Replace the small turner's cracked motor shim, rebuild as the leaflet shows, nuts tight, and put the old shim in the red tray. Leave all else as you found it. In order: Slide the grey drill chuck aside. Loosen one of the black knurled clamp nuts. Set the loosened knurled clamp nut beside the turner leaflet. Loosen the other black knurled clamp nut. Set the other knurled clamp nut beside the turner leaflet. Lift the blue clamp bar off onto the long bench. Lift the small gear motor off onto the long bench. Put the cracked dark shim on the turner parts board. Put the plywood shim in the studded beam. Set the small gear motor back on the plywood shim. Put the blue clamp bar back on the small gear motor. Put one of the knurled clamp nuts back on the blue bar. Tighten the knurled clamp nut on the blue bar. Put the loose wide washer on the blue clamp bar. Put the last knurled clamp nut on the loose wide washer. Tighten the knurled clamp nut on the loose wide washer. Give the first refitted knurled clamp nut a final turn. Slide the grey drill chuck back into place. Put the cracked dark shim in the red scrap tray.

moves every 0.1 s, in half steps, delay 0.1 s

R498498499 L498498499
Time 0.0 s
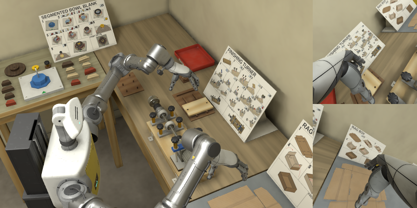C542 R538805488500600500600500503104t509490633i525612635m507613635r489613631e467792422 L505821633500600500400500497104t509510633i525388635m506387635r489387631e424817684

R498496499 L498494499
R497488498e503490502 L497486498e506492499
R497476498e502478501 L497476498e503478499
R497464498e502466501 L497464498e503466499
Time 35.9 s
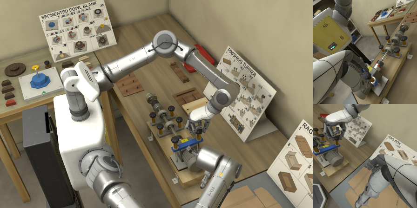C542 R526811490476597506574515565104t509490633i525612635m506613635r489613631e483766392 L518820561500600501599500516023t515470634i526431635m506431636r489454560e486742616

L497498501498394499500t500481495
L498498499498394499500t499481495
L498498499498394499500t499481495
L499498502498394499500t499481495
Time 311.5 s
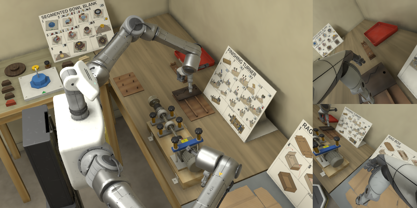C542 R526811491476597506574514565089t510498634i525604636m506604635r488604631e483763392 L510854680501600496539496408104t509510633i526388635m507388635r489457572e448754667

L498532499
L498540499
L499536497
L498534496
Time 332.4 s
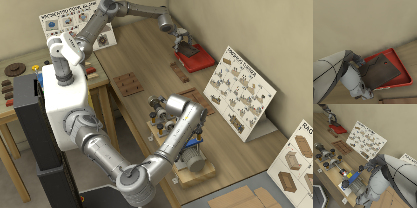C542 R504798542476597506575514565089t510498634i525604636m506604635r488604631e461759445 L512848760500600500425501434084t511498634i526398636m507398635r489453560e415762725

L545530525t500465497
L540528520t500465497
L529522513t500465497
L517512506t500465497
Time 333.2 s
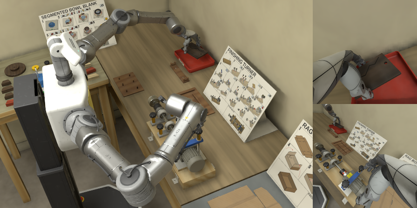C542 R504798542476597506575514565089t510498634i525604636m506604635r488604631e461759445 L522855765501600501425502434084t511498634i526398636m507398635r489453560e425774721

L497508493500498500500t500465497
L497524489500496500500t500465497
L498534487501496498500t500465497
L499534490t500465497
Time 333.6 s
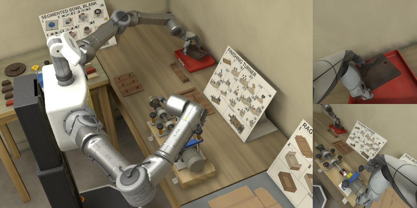C542 R504798542476597506575514565089t510498634i525604636m506604635r488604631e461759445 L522859764502600501427502432084t511498634i526398636m507398635r489453560e426775721

L497532493500498500500t500465497
L497530498t500465497
L497528498t500465497
L497528498t500465497
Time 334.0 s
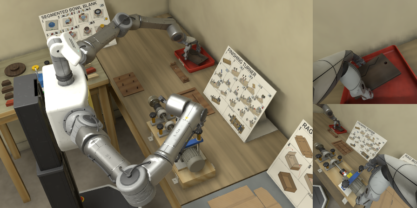C542 R504798542476597506575514565089t510498634i525604636m506604635r488604631e461759445 L522867763501600501427502431084t511498634i526398636m507398635r489453560e427780720

L498518499t500465497
Lt500465497
L497502498t500465497i499515501
Lt500465497
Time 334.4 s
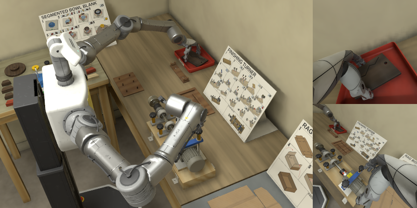C542 R504798542476597506575514565089t510498634i525604636m506604635r488604631e461759445 L522869763501600501427502431084t511498634i526398636m507398635r489453560e428782719

L498498499t500465497
Lt500465497
Lt500465497
Lt500465497
Lt500465497
Lt500465497
Lt500465497
Lt500465497
Lt500465497
Lt500477500i499510501m500512500
L497500498t500495500i500502500m500503500
L497502498t500501500i500499500m500499500
hold
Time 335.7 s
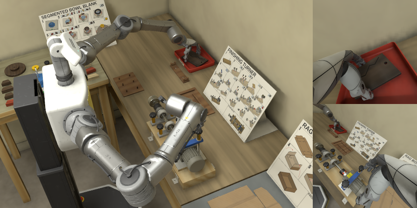C542 R504798542476597506575514565089t510498634i525604636m506604635r488604631e461759445 L522869763501600501427502431087t510500634i526397636m507397635r489453560e428782719

Lt500500501i500499500m500499500
Li500499500m500499500
L498496499500502500500t500503500i500496500m500496500
L497480498t499507499i500495500m500495500r500502504
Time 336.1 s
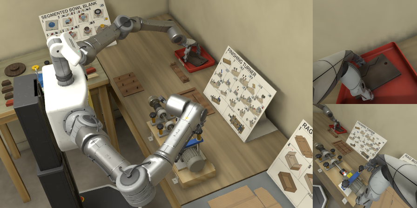C542 R504798542476597506575514565089t510498634i525604636m506604635r488604631e461759445 L522868763501600501427501432093t510502634i526393636m507393636r489453560e428782719

L497456498r500503507
L495430497t500503500m500499500r500503507
L486414492i499501500r500501506
L469408486
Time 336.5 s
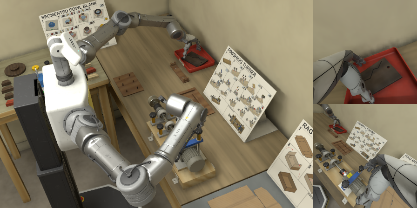C542 R504798542476597506575515565089t510498634i525604636m506604635r488604631e461759445 L521857763502600501427502432100t509507634i526391636m507391635r489456568e424773722

L455412482r500500503
L448422478
L449436476
L459452482
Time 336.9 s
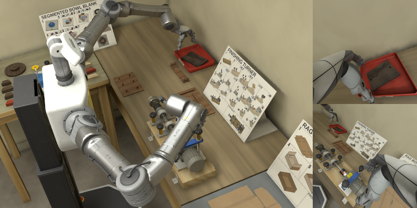C542 R503798542476597506575514565089t510498634i525604636m506604635r488604631e461759445 L510839758502600502427503432099t509506634i525392636m507391636r489456571e412758726

L472468488
L486486492
hold
hold
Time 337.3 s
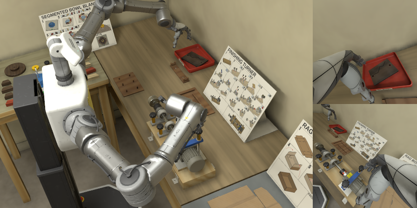C542 R504798542476597506575515565089t510498634i525604636m506604635r488604631e461760445 L508837757501600501427502432099t509506634i525392636m507391636r489456571e408755726

hold
hold
L497496498
hold
hold
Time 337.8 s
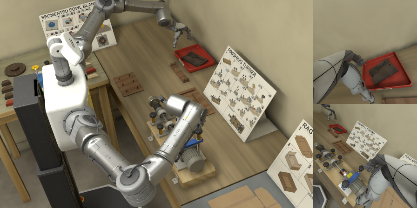C542 R504798542476597506575514565089t510498634i525604636m506604635r488604631e461759445 L508837757501600501427502432099t509506634i525392636m507391636r489456571e408755727

hold
hold
hold
hold
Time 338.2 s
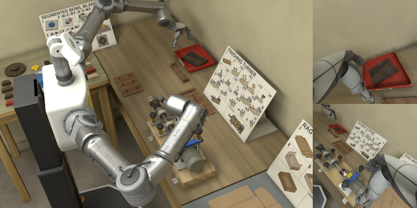C542 R504798542476597506575514565089t510498634i525604636m506604635r488604631e461759445 L508837757501600501427502432099t509506634i525392636m507391636r489456571e408755727

hold
hold
hold
hold
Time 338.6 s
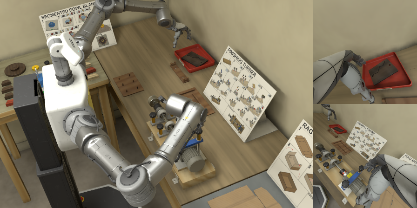C542 R504798542476597506575514565089t510498634i525604636m506604635r488604631e461759445 L508837757501600501427502432099t509506634i525392636m507391636r489456571e408755727

done
